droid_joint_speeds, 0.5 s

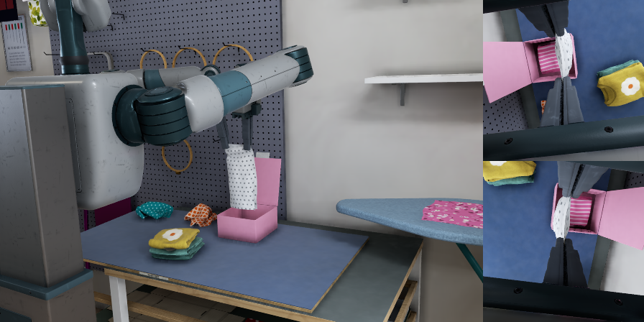R joints 104 21 -103 79 101 -76 -33, 727 -75 376, 14 10 -99, 99 -1 14, 2. L joints 98 15 -91 75 93 -83 -29, 726 16 377, 14 -10 -98, -99 -1 -14, 2. Torso joints 743. Base. Camera -728 -898 657, 85 50 -20, 50 -87 -4

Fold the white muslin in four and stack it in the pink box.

[-0.05, -0.15, 0.03, -0.30, 0.01, -0.04, -0.15, 1.00, 0.00, -0.04, -0.02, -0.24, 0.03, 0.01, -0.21, 1.00, 0.001, 0.000, 0.000, 0.000]
